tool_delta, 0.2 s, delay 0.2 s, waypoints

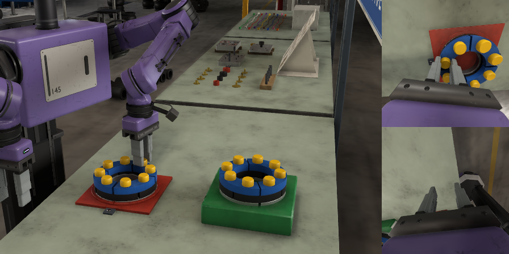R -362 480 851, 0 100 0, -95 0 32, 44. L -127 526 1128, 0 100 -1, -50 -1 -87, 25. Base. Camera 595, 0 36 93, 100 0 0

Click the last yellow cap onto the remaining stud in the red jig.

R501498500499500501500 L501500500501499500506 B500500500
